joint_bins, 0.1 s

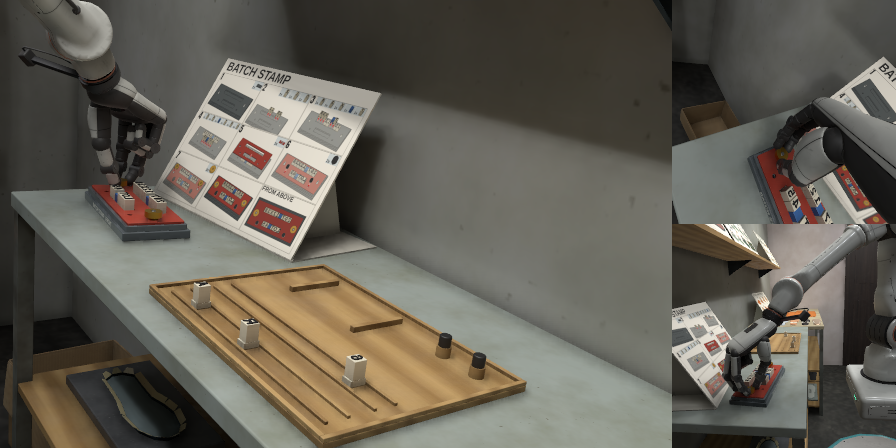R joints -26 -3 128 10 20 -24, 507 266 50, 2 2 -100, 84 55 3, 14, tips 12 49 175, 34 81 176, 9 88 178, -14 61 79, -31 60 72. Torso joints 365. Base. Camera 15 -1037 388, 58 76 -27, 81 -58 12

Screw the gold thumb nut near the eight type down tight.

125 127 129 99 127 167 0 129 128 128 128 128 129 128 128 128 128 128 128 128 128 128 128 128 128 128
